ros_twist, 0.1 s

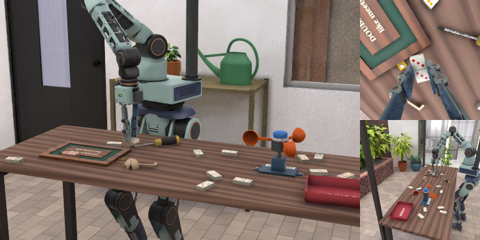R 397 202 83, -1 0 -100, -100 2 1, 27. Base. Camera 1741 1423 590, -78 -58 -24, -60 80 0

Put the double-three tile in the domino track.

twist: {linear: {x: 0.227, y: -0.079, z: -0.014}, angular: {x: 0.01, y: -0.02, z: 0.52}}
gripper: {position: 0.000}
cmd_vel: {linear: {x: 0.000, y: 0.000}, angular: {z: 0.00}}
